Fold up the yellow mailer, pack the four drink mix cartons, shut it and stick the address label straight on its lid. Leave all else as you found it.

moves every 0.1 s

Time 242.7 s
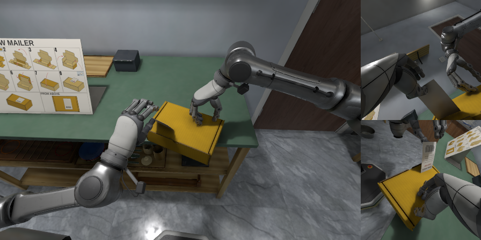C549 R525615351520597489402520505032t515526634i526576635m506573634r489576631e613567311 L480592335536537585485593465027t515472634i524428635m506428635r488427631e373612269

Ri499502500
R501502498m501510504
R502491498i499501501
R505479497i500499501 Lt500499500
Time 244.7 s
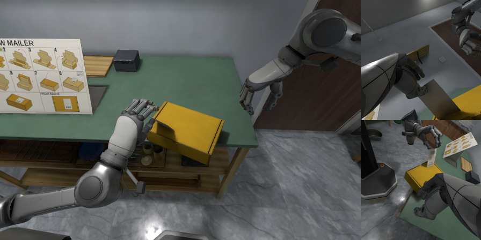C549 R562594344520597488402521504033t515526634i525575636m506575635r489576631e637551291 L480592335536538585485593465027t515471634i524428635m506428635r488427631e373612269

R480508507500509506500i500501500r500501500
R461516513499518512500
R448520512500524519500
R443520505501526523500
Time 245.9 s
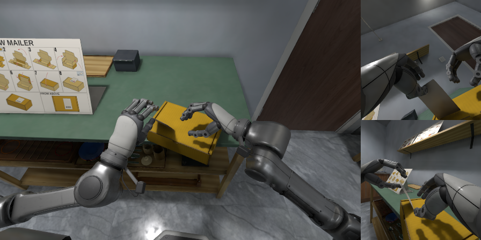C549 R506604334423562517472444578035t514525634i525576636m506576635r489577631e607631253 L480592335536538585485593465027t515471634i524428635m506428635r488427631e373612269

R478500481498528529500
R482501486496529527500e377526406
R487502493496526522500e393502425
R491502498497521515500e410489446
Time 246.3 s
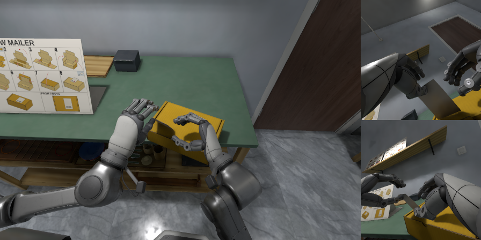C549 R498604330418532547526447581035t514525634i525576636m506576635r489577631e559645215 L480592336536537585486593465027t515471634i524428635m506428635r488427631e374612270

R497501500498513508500e444489471
hold
R501499499500501501500 L502499499
hold
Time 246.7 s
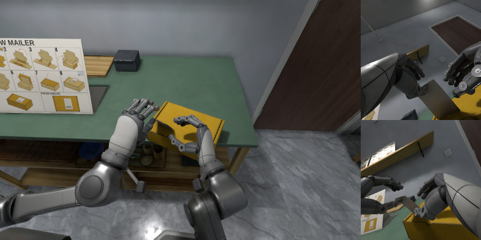C549 R497604331422527556539451578035t514525634i525576636m506576635r489577631e544642207 L480592336536538585485593465027t515471634i524428635m506428635r488427631e374612269

hold
hold
hold
R495501505t500502500i500497500m500498500r500498500e500502508
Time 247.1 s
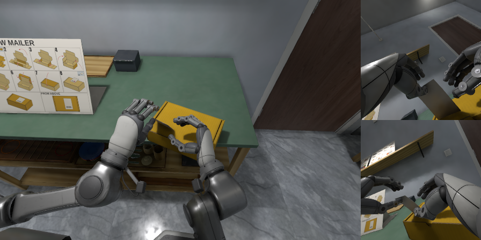C549 R497604331422527556539451578035t514525634i525576636m506576635r489577631e544642207 L480592336536537585486593465027t515471634i524428635m506428635r488427631e374612269

R488503510t501505500i500494500m500495500r500495500e499503514
R485504512m500495500e497502515 Lt500499499
R487504511t501504500i500494500m500495500r500495500e497501514
R491502507t501504500i500494500m500495500r500495500e499501511
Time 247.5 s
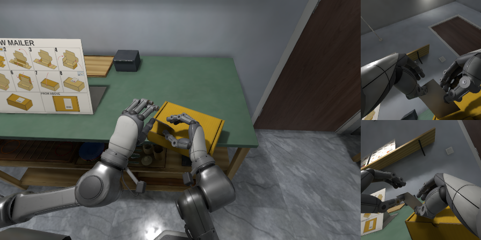C549 R492605335422527556539451578025t515530634i525571636m506571635r489572631e543643213 L480592336536538585486593465026t515471634i524428635m506428635r488427631e374612269

R495501504i500494500m500495500r500495500e500501507
R498500501t501503500i500494500m500495500r500495500e500501504
Rt501504500i500494500m500495500r500495500 Lt500501501
Ri500494500m500495500r500495500
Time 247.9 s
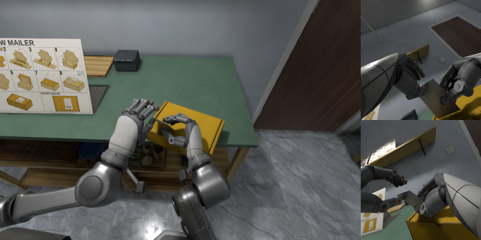C549 R490606337422527556539451578013t516534634i525563636m506564635r489565631e543643215 L480592336536538585485593465026t515471634i524428635m506428635r488427631e374612269

Rt501504501i500493500m500495500r500495500
Rt501504501i500494500m500495500r500495500
Rt501505500i500496499m500495500r500495500
Rt501506500m500495500r500495500
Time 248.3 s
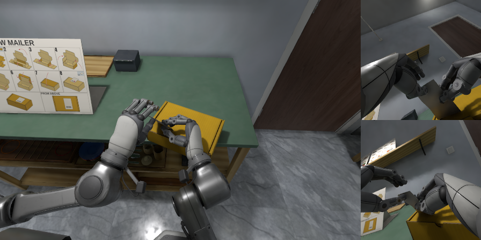C549 R490606337422527556539451578001t517539635i525555636m506558636r489559631e543643215 L480592336536537585486593465027t515471634i524428635m506428635r488427631e374612269

Rt501506500
Rt500503500i500499500m500499500r500497500
Rt501510496i498493498m500497498r500495500
Rt502519492i497487495m500494497
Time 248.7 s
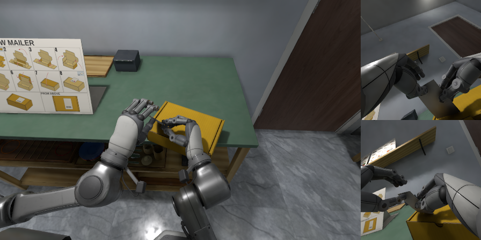C549 R490606337422527556539451578000t517541635i525556636m506556636r489555632e543643215 L480592336536537585485593465027t515471634i524428635m506428635r488427631e374612269

Rt503526488i496484493m500493496r500496498
Rt503526488r500495498
Rt503526489i497484493m499494497r500496498
Rt502525489i499483492r500498499
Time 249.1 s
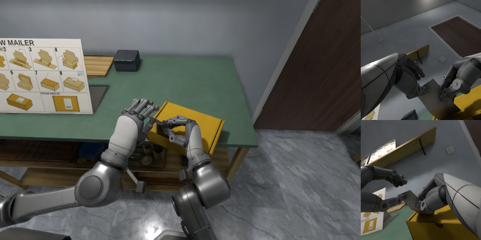C549 R490606337422527556539451578000t517543634i522555636m507554635r489551631e543643215 L480592336536538585485593465027t515471634i524428635m506428635r488427631e374612269

R502500500t502525489i499482492r500498499
Rt502525489
Rt502525489r500499499
Rt502525489i497484493r500497499
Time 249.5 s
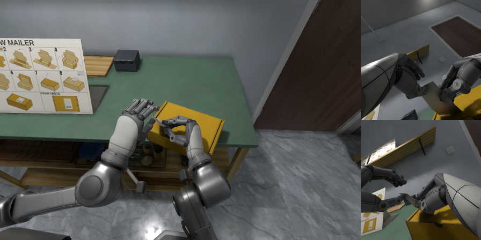C549 R490606337422527556539451578000t517543634i525554636m506554635r489553632e544644215 L480592336536537585486593465027t515472634i524428635m506428635r488427631e374612269

Rt502525489r500496498
Rt502525489 L500498498t500503499i501496500m500497500r500496500
Rt502525489 L500495497t499508499i501493500m500493500r500493500
Rt501525489 L499493496t499509499i500492500m500493500r500492500
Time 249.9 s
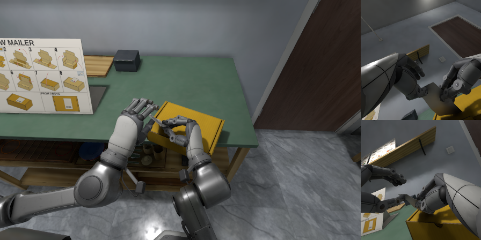C549 R490606337422527556539451578000t517543634i525554636m506554635r488552631e544644215 L480592335536538585485593465035t514476634i525425635m506425635r488424631e374612269

R501499499t501525489 L498491495t499507500i500495500
Rt501525489 L496490495
Rt501525489 L495489495t500498500
R506498503502499499500t501525489 L495490495t501494500
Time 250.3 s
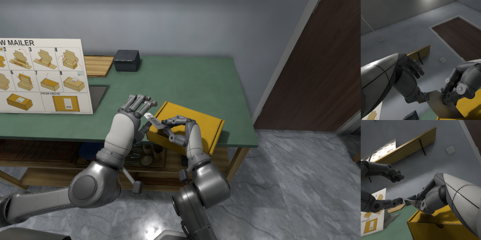C549 R489605337421527556539451578000t517543634i525554635m506554635r488553632e543643215 L479589334537537585486593465053t512489634i525420635m506420635r488419631e373611269

R514493508506497498500t501525489e536507524 Lt501491500
R517493510506497497500t503526489i497486494m500494497 Lt502488499
R513497507t503526489 Lt502488499
R507501503501500499500t503527489
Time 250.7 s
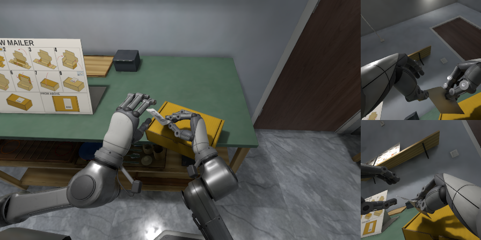C549 R493603340420525554534445576000t517543634i527553635m507554635r488554632e555646223 L478587334537537586486593466043t514480634i525420635m506420635r488419631e372610268

Rt503526489i494485493m499493496r501496498 Lt500498500
Rt503526489 Lt500501500
R508496505504498499500t503526489
R520491515511493497500t503527488i492487494
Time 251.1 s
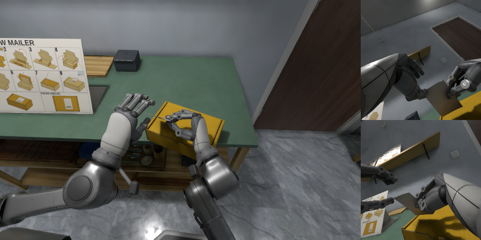C549 R495602341419524554533442575000t517542634i529552635m506554635r489554632e558646225 L478587333536537585486593466042t514478634i525420635m506420635r488419631e372610269

R529488523516490495500t504527489m500494497 L510498502499498501500e512510510
R532486525518489494500t504527489 L524495507497494501500e539531523
R532486525518488494500t503526489i499483492r500499500 L534494509495492501500e562543531
R531485525518488495500t503525489i501482492 L538493509495491501500e572541533
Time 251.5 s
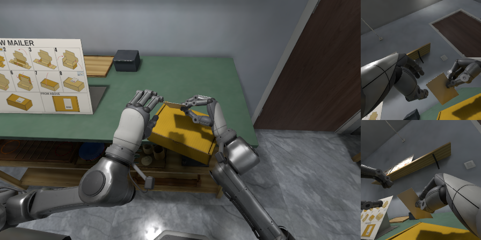C549 R506597351413519545515423562000t517544634i522555636m507553635r489551631e587641245 L486586336530541586487591461042t514478634i525420635m506420635r488419631e386621276

R531485525518489495500t503525489m499494497 L538493509495491502500e576532531
R530485524517489495500t503525489i495484493r500496498 L537493509495491502500e576524527
R530485524517489494500t503525489r500495498 L537493509495491501500e574516524
R530485525518489494500t503525489i497483492r500496498 L537493509495491501500e573509521
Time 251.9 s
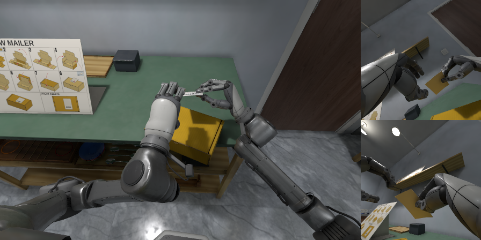C549 R517591360408516536502410544000t517544634i521555636m507554635r489552631e606628263 L499584340519547586491588454042t514478634i525420635m506420635r488419631e418632288

R523488519514491496500t503525489i501481492r500499500 L537493509495492502500e569504517
R511493509507496498500t503525489 L536492509495492502500e566499514
Rt503525489i496483492 L527493506496493501500e549496510
Rt503525489r500497498 L513496501
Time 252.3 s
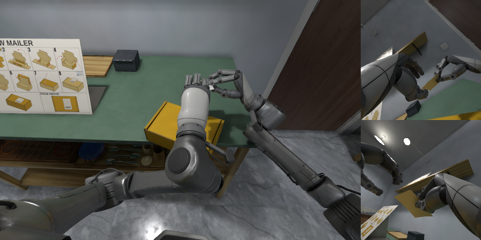C549 R525588366406515530494404528000t517543634i525554636m507554635r489553632e610621271 L515581345506554584496584446042t514478634i525420635m506420635r488419631e445632294

Rt503525489i496485493r500496498
Rt503526489i494486494
Rt503526489r500496498
Rt503525489i497483492r500498499
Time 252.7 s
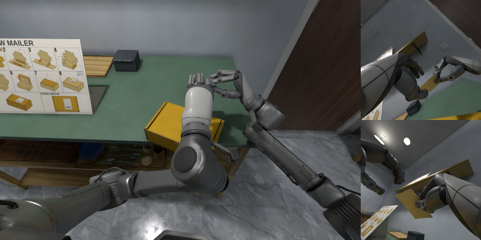C549 R525588366406515530494404528000t517544634i520555636m507553635r489551631e611621271 L516581345506555584496584446042t514478634i525420635m506420635r488419631e446632294

Rt503525489i501480491
R498499499t502525489i499481491r500501500 L498499500
Rt502525489i496484493r500497499
Rt502525489r500497499
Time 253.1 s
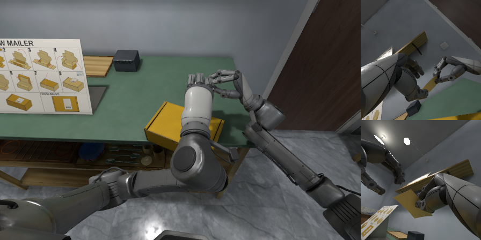C549 R525588366406515530494404529000t517543634i527554635m507554635r489554632e610621271 L516581345506555584496584446042t514478634i525420635m506420635r488419631e446632294

Rt502525489i495486494
Rt503526489i493488495r500494498
Rt503526488 L499500500500499499500t500499500i500501500m500502500r500501500
Rt503526489i494486494 L501503505499496496500t501496500i500505500m500505500r500505500
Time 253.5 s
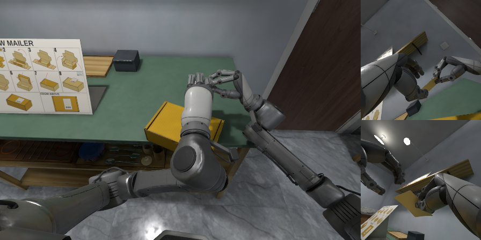C549 R525588366406515530494404528000t517543634i525554636m507554635r488553632e610621271 L516581345506555584496584446042t514478634i525420635m506421635r488419631e446632294

Rt503526489i496484493r500497499 L504506511499492492500t501492500i500508500r500508500
Rt503526489r500498499 L505507514499491491500t501491500i500504500m500505500r500510500
Rt503525489i499482492r500499499 L504506514499492493500t500497500i500505500m500505500r500504500
Rt502525489i502481491m500495497r500498498 L502505512500495496500t500497500i500504500m500505500r500503500
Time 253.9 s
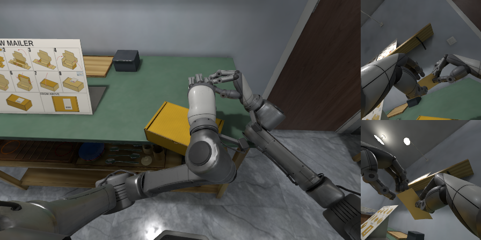C549 R525588366406515530494404529000t517543634i518555635m506553635r488550631e610621271 L517584350503556583510582444028t515470634i525426635m506426635r488428631e452632292

Rt502525489i500481491r500497498 L500504511500498498500i500502500m500501500
Rt502525489i496486494m499494497r501494497 L499503510t501486496i499507498m500503498e496497506
Rt502525489 L498502509t500499500i500501500m500501500
Rt502525489 L498501505t500497500i500502500m500502500
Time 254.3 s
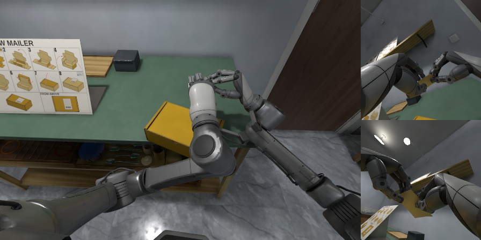C549 R525588366406515530494404529000t517543634i526554636m506554635r489552631e610621271 L518586356501556583514582445014t517462632i524433634m506431634r488429631e451632294

Rt502525489r500495498 Lt500492498i500505499m500504499
Rt502525489 Lt499503501i500499500m501500500
Rt502525489 L499499499i500497501
Rt502525489m500495497 Lt499506502i500498501m500499501r500501500
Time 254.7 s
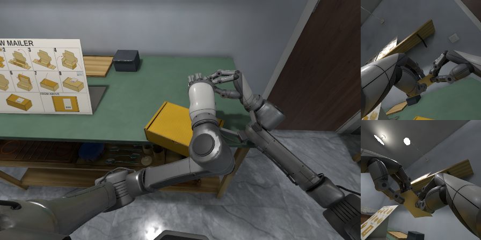C549 R525588366406515530494404528000t517543634i526554636m506554635r489552632e610621271 L518586356501556583514582445017t516465634i525432635m507432635r488429631e451632294

Rt502525489i495485493 Lt500498501i500503501m500504501r500504500
Rt502525489 Lt501496500i500505500
Rt502525489i497483492 Lt501495500i500505500m500505500r500504500
Rt502524490i502479491r500499499 Lt501495500i500506500m500506500r500504500
